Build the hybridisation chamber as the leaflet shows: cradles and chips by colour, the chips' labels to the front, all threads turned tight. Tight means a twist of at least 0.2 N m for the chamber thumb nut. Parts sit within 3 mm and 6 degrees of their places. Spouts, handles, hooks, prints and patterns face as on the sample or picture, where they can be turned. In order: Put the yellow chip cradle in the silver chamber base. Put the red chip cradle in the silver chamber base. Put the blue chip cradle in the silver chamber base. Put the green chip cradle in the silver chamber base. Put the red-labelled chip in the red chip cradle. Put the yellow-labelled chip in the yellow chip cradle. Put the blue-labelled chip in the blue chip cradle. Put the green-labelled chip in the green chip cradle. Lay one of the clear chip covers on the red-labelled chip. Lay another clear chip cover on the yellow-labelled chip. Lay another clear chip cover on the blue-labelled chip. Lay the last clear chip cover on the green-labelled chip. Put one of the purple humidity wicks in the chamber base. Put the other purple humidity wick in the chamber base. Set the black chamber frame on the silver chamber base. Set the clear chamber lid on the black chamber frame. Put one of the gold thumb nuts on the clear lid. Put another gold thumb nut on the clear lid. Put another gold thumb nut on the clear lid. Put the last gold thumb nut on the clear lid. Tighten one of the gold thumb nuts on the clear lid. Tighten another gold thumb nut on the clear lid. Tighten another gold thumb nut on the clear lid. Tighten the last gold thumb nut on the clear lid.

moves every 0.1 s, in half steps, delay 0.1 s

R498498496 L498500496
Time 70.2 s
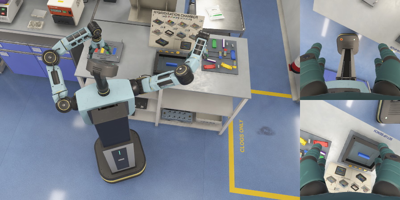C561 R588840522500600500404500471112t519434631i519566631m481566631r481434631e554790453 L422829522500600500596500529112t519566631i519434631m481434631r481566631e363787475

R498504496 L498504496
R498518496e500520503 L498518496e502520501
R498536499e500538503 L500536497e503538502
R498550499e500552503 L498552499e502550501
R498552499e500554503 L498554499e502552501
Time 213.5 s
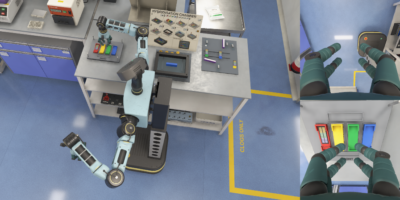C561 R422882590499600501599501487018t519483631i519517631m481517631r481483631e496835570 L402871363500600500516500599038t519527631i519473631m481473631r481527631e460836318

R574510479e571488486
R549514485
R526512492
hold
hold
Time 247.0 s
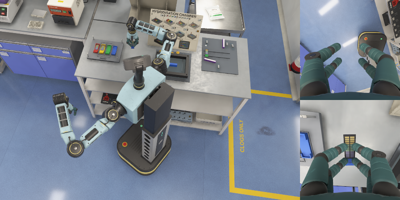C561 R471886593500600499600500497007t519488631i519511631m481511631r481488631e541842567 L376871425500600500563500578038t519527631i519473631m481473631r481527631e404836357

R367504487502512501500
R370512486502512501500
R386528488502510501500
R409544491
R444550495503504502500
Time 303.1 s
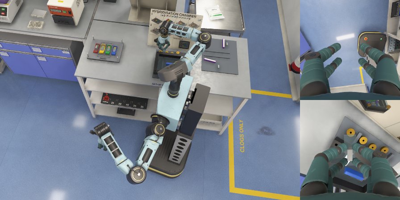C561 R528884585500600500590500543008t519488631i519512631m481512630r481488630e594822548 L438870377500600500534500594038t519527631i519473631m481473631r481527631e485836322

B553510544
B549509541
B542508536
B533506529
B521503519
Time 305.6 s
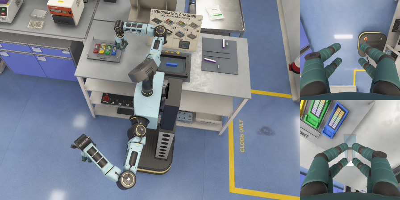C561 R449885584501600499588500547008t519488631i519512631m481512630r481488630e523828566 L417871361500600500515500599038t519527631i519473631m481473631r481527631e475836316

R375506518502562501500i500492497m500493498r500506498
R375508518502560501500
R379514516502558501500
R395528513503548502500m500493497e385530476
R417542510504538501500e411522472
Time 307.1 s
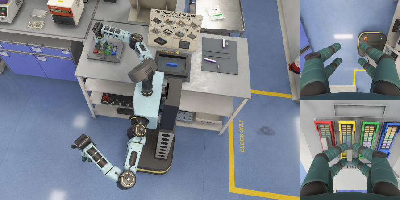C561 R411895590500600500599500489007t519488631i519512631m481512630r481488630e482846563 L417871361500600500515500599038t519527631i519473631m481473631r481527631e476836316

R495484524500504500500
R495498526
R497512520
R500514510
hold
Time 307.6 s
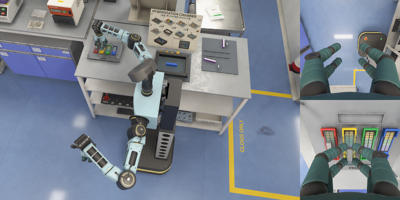C561 R410894594500600500599500488007t519488631i519512631m481512630r481488630e479845562 L417871361500600500515500599038t519527631i519473631m481473631r481527631e476836316

hold
hold
R501506498504500501500
R501512498508500499500
R503516500508500499500
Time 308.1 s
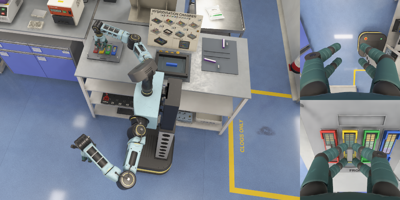C561 R410896595500600501599500488007t519488631i519512631m481512630r481488630e479846562 L417871361500600500515500599038t519527631i519473631m481473631r481527631e476836316

R503516500507500500500
R502512497
R501508496
R502506497497500500500
R501506498494500501500
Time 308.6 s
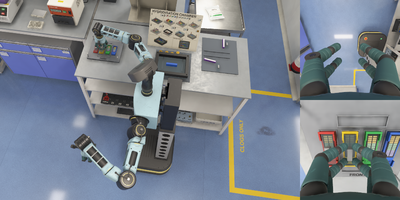C561 R410899595500600505599500488007t519488631i519512631m481512630r481488630e480847562 L417871361500600500515500599038t519527631i519473631m481473631r481527631e476836316

R503506500492500501500
R502506501492500501500
hold
R503502500
hold
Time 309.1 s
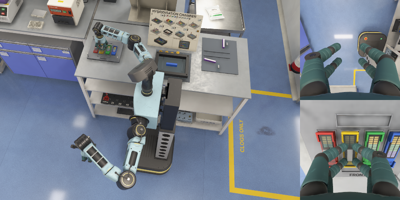C561 R410900595500600500599500488007t519488631i519512631m481512630r481488630e479847562 L417871361500600500515500599038t519527631i519473631m481473631r481527631e476836316

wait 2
Rt500503499
Rt500500499i500499499m500499500r500500499
Rt500497500i500503500m500503501r500497501
Rt500496500i500504500m500504501r500496501
Rt500496501i500505501m500505501
Rt500496500m500505500
Ri500501500m500502500
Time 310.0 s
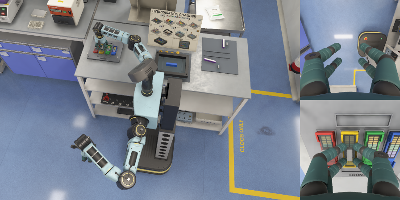C561 R410900595500600500599500488014t519485631i519515631m481514631r481485631e479847562 L417871361500600500515500599038t519527631i519473631m481473631r481527631e476836316

R501498498
Rt500501500
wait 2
R503484500t500499500i500501500m500501500r500499500
R503468500t500499500
R503444500
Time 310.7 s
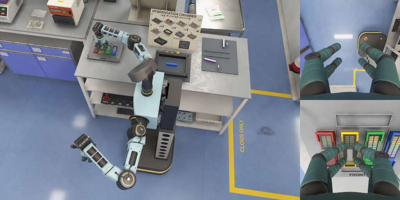C561 R410900595500600500599500488016t519484631i519516631m481517631r481484631e479847562 L417871361500600500515500599038t519527631i519473631m481473631r481527631e476836316

R508426496
R531422479
R559428462
R584448449
R599466439
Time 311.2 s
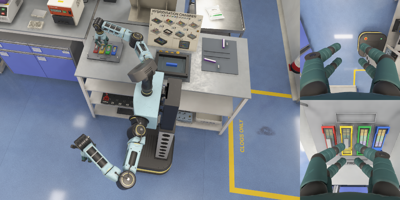C561 R414886592499600500599501488018t519483631i519517631m481517631r481483631e485843565 L417871361500600500515500599038t519527631i519473631m481473631r481527631e476836316

R605482434
R606488433
R598494437
R585500444
R563508460
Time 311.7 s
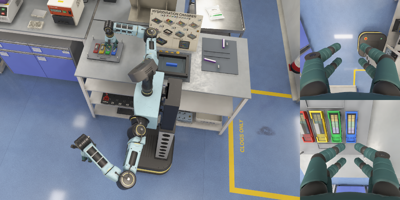C561 R434881580499600502599501488018t519483631i519517631m481517631r481483631e510835568 L417871361500600500515500599038t519527631i519473631m481473631r481527631e475836316

R542514474
R522512487
R510508493
hold
hold
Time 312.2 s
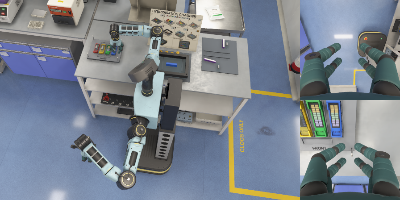C561 R443883574500600500599500488018t519483631i519517631m481517631r481483631e519830567 L417871361500600500515500599038t519527631i519473631m481473631r481527631e475836316

hold
B499500499
B492499492
B479497478
B464495463
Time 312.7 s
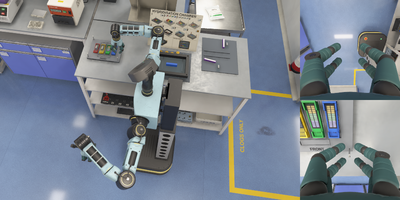C561 R447884575500600500599500486018t519483631i519517631m481517631r481483631e522830567 L417872362501600500517500599038t519527631i519473631m481473631r481527631e476836316

B453494452
B446493445
B444493443
R496500499 B447494446
B455495453
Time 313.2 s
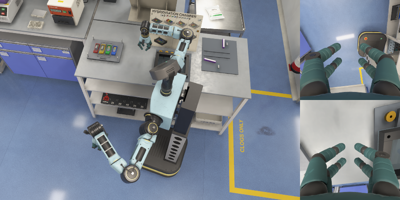C561 R504884584500600500594500467018t519483631i519517631m481517631r481483631e571829561 L433871381500600500536500593038t519527631i519473631m481473631r481527631e480836323

B466495464
B480497479
B491498491
B490494488
B479486474
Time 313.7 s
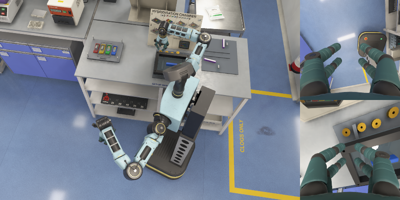C561 R531883583500600500591500458018t519483631i519517631m481517631r481483631e601830554 L441871388500600500545500589038t519527631i519473631m481473631r481527631e483836327

B466479459
B457474449
B452472444
B451472443
B455474447
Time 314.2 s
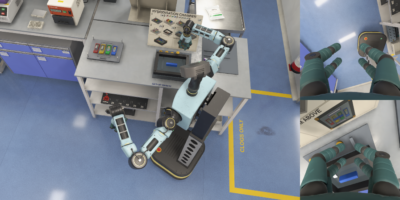C561 R584884587499600500582500443018t519483631i519517631m481517631r481483631e642829546 L461870411500600500560501580038t519527631i519473631m481473631r481527631e489836341

B463478456
B474484468
B486492483
hold
hold
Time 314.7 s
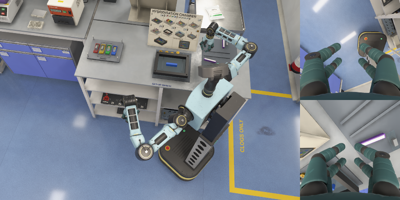C561 R620884583499600500574501433018t519483631i519517631m481517631r481483631e677830534 L476870423499600500569501572038t519527631i519473631m481473631r481527631e497836353

hold
hold
hold
hold
hold
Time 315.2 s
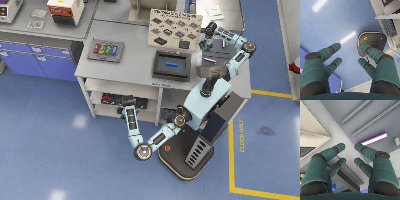C561 R618884583500600500574500433018t519483631i519517631m481517631r481483631e677830534 L475871423500600500569500572038t519527631i519473631m481473631r481527631e497836353

hold
R515500507
R536500515
R563502530500494500500
R581502542500486500500
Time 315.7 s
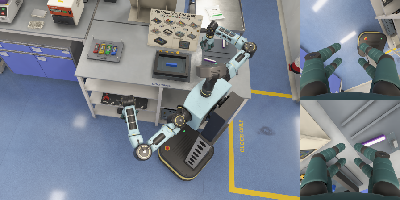C561 R622884585500600500574500433018t519483631i519517631m481517631r481483631e678829533 L474871423500600500569500572038t519527631i519473631m481473631r481527631e497836353

R600502553500478500500
R611502559500468500500
R618504562501462498500
R620504564503458500500
R620504564503456500500
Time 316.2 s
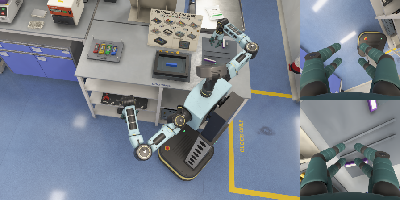C561 R643885597499600499586500450018t519483631i519517631m481517631r481483631e680827530 L475871423500600500569500572038t519527631i519473631m481473631r481527631e497836353

R619504565501454498500
R619508565501456498500
R616518563501458498500
R597538551502464497500
R573556536502472497500
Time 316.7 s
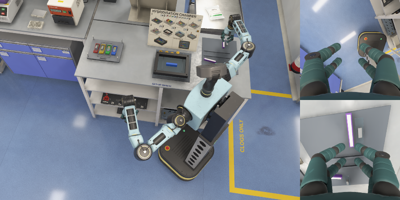C561 R668887612499600499598501479018t519483631i519517631m481517631r481483631e676830535 L475871424500600500569500572038t519527631i519473631m481473631r481527631e497836353

R543558520502482497500
R521550509
R506532502
hold
hold
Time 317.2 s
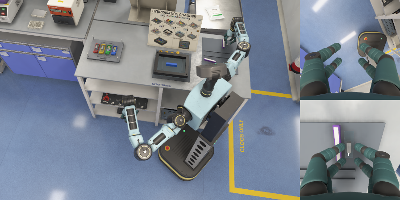C561 R676898616500600500599500489018t519483631i519517631m481517631r481483631e671836540 L475871424500600500569500572038t519527631i519473631m481473631r481527631e497836353

hold
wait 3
R498498496
hold
hold
hold
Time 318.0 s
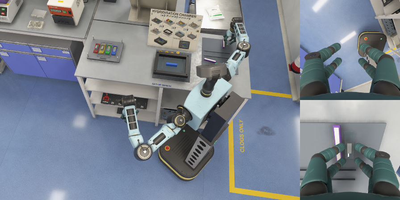C561 R675898616500600500599500489018t519483631i519517631m481517631r481483631e671836539 L475871424500600500569500572038t519527631i519473631m481473631r481527631e497836353

R507510498i500499500m500499500r500501500
R514524498500502500500t500504499i500494498m500494498r500506498
R514536498t499500500i500499500m500499500r500501500
R508536499t500503499i500495498m500495498r500505498
R501524498t500500501i500502501m500501501r500498501
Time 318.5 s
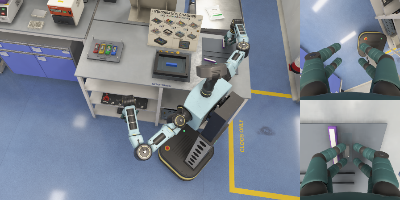C561 R677902616500600500599500489013t518484631i519514630m481515630r481486630e671837540 L475871423500600500569500572038t519527631i519473631m481473631r481527631e497836353

R496514499
R493512500t500500501i500499500m500499500r500500501
R492512501t500502500i500493498m500493498r500505499
R494514501i500494498m500494498r500505499
R496514499i500495498m500495498r500505498
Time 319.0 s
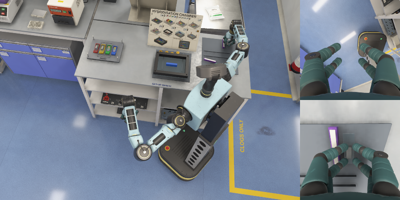C561 R676904616500600500599500488005t519490629i519511630m481512630r481489630e670837540 L474871423500600500569500572038t519527631i519473631m481473631r481527631e497836353

R498514499t500499501i500495499m500496499r500504499
hold
hold
R502502501500500500500i500495498
hold
hold
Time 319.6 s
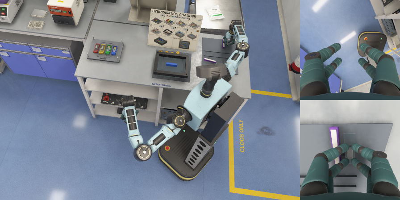C561 R675904616500600501599500488003t519491629i519511630m481510630r481491630e670837540 L474871423500600500569500572038t519527631i519473631m481473631r481527631e497836353

hold
R500500500
hold
hold
Rt500501500i500495498m500496498r500505498
R501502498
R501500498
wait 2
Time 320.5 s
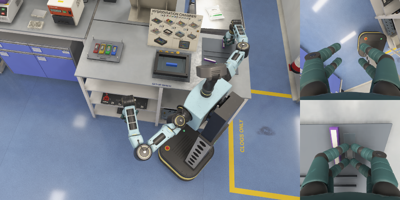C561 R675903616500600501599500488001t519491629i519508629m481507628r481492629e670837540 L475871423500600500569500572038t519527631i519473631m481473631r481527631e497836353

hold
Ri500496499m500499500r500503499
Rt499498500i500500501m500502501r500499500
Rt499495502i500505502m500507503r500495502
Rt500494502i500508502m500509503r500492502
Rt500494502i500509502m500509502r500492502
Rt500495501i500508502m500505501r500493502
Rt500498501i500503501r500497501
Rt500499500r500499500
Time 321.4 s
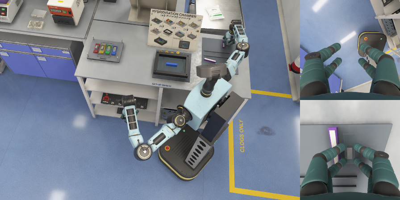C561 R676904616500600501599500488015t519484631i519516631m481516631r481485631e670837540 L475871424500600500569500572038t519527631i519473631m481473631r481527631e497836353

Rt500501500i500499500m500499500
Rr500501500
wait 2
R500484497t500499500i500501500m500502500r500499500
R500470497
R500462497
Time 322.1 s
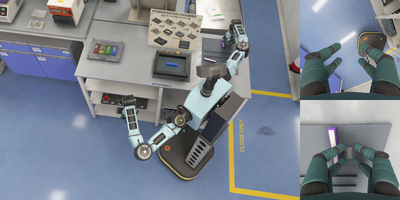C561 R676903616500600501599500488016t519484631i519516631m481516631r481484631e671837540 L475871424500600500569500572038t519527631i519473631m481473631r481527631e497836353

R500462497
R500474497
hold
hold
hold
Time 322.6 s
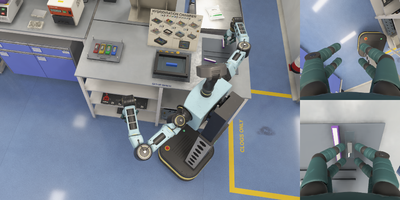C561 R675897616500600501599500488017t519483631i519517631m481517631r481483631e671835539 L475871423500600500569500572038t519527631i519473631m481473631r481527631e497836353

R503512500t500501500i500498500m500499500r500502500
R507528500500498500500i500499500r500501500
R507540500
R504540501499498502500m500499500
R501526498
R497514498
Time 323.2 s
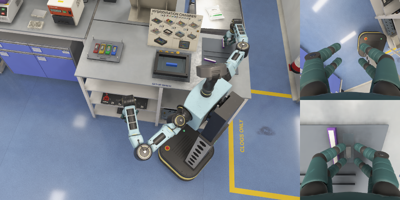C561 R676903616500600500599500489015t519484631i519516631m481516631r481484631e670837541 L475871424500600500569500572038t519527631i519473631m481473631r481527631e497836353

R497504498
R497502498
R497502498
R498504499t500506500i500494500m500495500r500505500
hold
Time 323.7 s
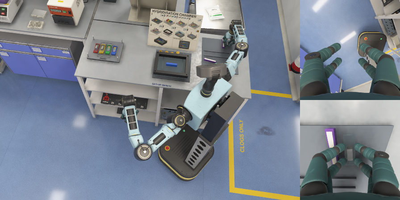C561 R676905616500600500599500489015t519484631i519516631m481516631r481484631e669838541 L475871423500600500569500572038t519527631i519473631m481473631r481527631e497836353

Rt500506500i500494500m500495500r500505500
Ri500494500m500499500r500506500
Rt500503499i500496499m500497499r500503499
Rt500506497i500491496m500491497r500508497
Rt500507497i500490495m500490496r500508496
Rt500507497
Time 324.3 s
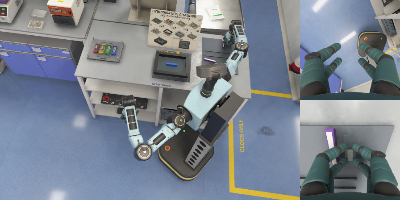C561 R676905617500600500599500489007t519489632i519512632m481513631r481489632e669839541 L475871423500600500569500572038t519527631i519473631m481473631r481527631e497836353

hold
Rr500509496
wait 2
R500492497
R500478497
R501458498
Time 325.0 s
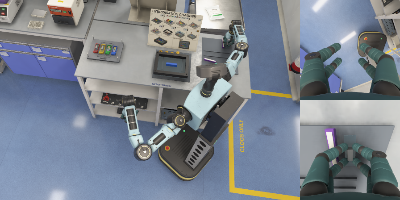C561 R676905617500600500599500489007t519489632i519512632m481512631r481489631e669838541 L475871423500600500569500572038t519527631i519473631m481473631r481527631e497836353

R500436497
R493412492
R478398486
R446410472
R413436459
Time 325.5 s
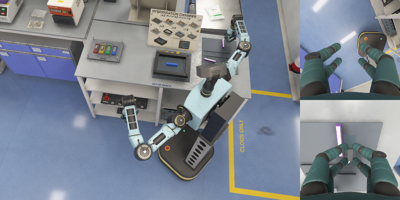C561 R673889616500600500599500489007t519489632i519512632m481512631r481489631e671835539 L475871424500600500569500572038t519527631i519473631m481473631r481527631e497836353

R390464446
R379482441
R376492438
R374496437
R374496437
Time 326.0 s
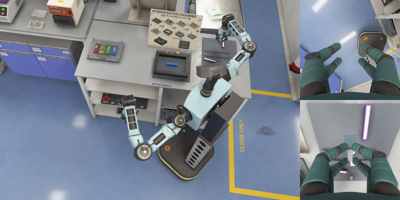C561 R650882605501600501599500489007t519489632i519512632m481512631r481489631e677828533 L475871423500600500569500572038t519527631i519473631m481473631r481527631e497836353

R373496439
R373496439
R373496439
R375496440
R375496440
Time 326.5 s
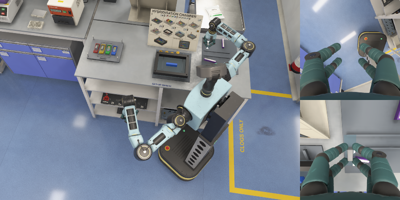C561 R623881592500600500599500489007t519489632i519512632m481512631r481489631e676829535 L475871423500600500569500572038t519527631i519473631m481473631r481527631e497836353

R384498444
R396502451
R423510462
R449516474
R475514486
